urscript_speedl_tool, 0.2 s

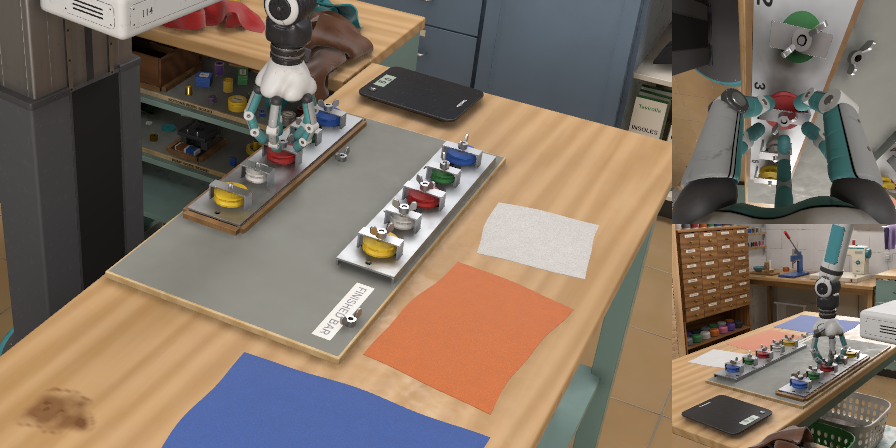R -31 925 1762, -1 100 -1, 32 -1 -95, 47, tips 0 -31 147, 31 -10 147, 19 25 146, -18 25 146, -33 -10 146. Camera 997, 4 53 85, 100 -7 0

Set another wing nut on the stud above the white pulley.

speedl(in_tool([0.000, 0.000, 0.000, 0.00, 0.00, 0.00]), a=5)
rq_move(179)
set_thumb([0.000, 0.000, 0.000])
set_index([0.000, 0.000, 0.000])
set_middle([0.000, 0.000, 0.000])
set_ring([0.000, 0.000, 0.000])
set_little([0.000, 0.000, 0.000])
